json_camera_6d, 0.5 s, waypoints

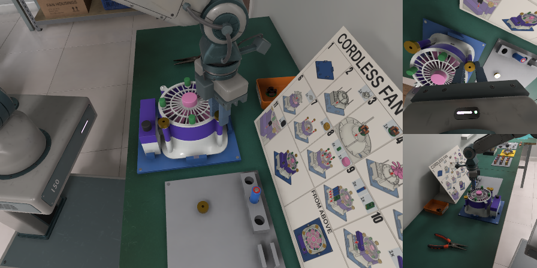R 38 -41 569, 4 63 78, 53 65 -54, 23. Camera 542, -5 -62 -78
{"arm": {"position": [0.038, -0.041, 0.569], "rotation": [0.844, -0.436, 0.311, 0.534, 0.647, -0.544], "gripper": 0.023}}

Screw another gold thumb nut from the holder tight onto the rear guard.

{"arm": {"position": [0.041, -0.043, 0.567], "rotation": [0.803, 0.440, -0.403, -0.594, 0.644, -0.482], "gripper": 0.000}}
